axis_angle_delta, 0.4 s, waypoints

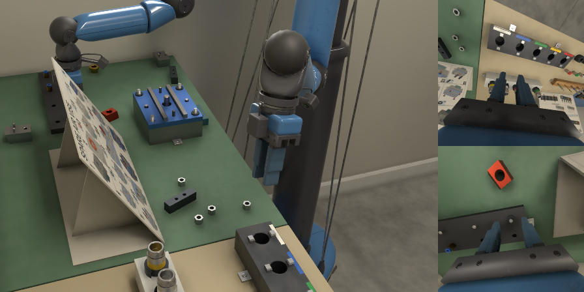R 542 -196 914, 0 0 -100, 13 99 0, 45. L 366 483 1103, 20 18 -96, -2 98 18, 24. Base. Camera 829 1117 1711, -41 -71 -58, -88 47 4

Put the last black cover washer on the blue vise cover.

right position: -0.1 0.1 -2.5; rotation: 0.00 0.03 1.00 0.5
left position: 0.0 0.0 0.0; gripper: 2.4
base: 0.0 0.0 0.0
